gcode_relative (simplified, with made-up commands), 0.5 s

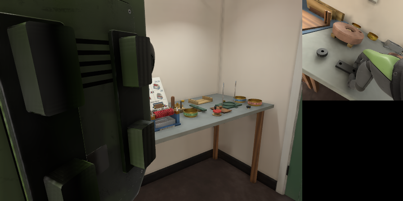R 585 -254 -5, 9 14 -99, 87 -50 1, 10, tips 18 30 106, 18 65 108, 6 44 65, -10 42 57. Base. Camera -148 95 438, 50 -83 -25, -86 -50 -5

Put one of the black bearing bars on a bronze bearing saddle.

G91 G1 X0.2 Y0.0 Z12.5 A0.0 B0.0 C0.0 S0.0
M100 (thumb) 0.0 -1.4 0.3
M100 (index) 0.3 1.0 1.1
M100 (middle) 0.0 1.0 -0.5
M100 (ring) 0.0 0.8 -1.1
